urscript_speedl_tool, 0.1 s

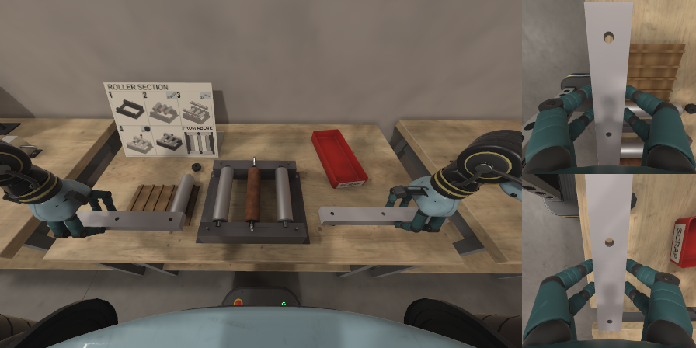R 362 419 187, -1 100 0, 1 0 100, 33, tips 18 -24 130, 19 25 131, -19 25 130, -19 -24 130. L -403 410 172, 0 100 0, 1 0 100, 33, tips 19 24 130, 19 -25 130, -19 -24 130, -19 25 130. Base. Head 0 53. Camera 586, 0 79 61, 100 0 0

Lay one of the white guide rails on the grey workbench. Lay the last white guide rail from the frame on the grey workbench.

speedl(in_tool([-0.015, -0.014, 0.228, 0.00, 0.00, 0.00]), a=5) # right
rq_move(214) # right
set_thumb([0.000, 0.000, 0.000]) # right
set_index([0.000, 0.000, 0.000]) # right
set_middle([0.000, 0.000, 0.000]) # right
set_ring([0.000, 0.000, 0.000]) # right
speedl(in_tool([0.053, -0.045, 0.241, 0.00, 0.00, 0.00]), a=5) # left
rq_move(214) # left
set_thumb([0.000, 0.000, 0.000]) # left
set_index([0.000, 0.000, 0.000]) # left
set_middle([0.000, 0.000, 0.000]) # left
set_ring([0.000, 0.000, 0.000]) # left
set_base([0.000, 0.000, 0.00])
set_head([0.00, 0.00])
